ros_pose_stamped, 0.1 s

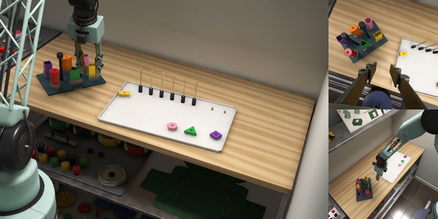R 715 144 1019, 17 5 -98, 19 -98 -1, 54. Base. Camera -692 -731 1987, 76 29 -57, 40 -91 7
pose: {position: {x: 0.7154, y: 0.1436, z: 1.0193}, orientation: {x: -0.992, y: -0.093, z: -0.089, w: 0.015}}
gripper: {position: 0.0538}
base: {forward: 0.0000, left: 0.0000, turn_left: 0.000}

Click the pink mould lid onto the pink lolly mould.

pose: {position: {x: 0.7144, y: 0.0876, z: 1.0130}, orientation: {x: -0.989, y: -0.122, z: -0.087, w: 0.010}}
base: {forward: 0.0000, left: 0.0001, turn_left: 0.000}
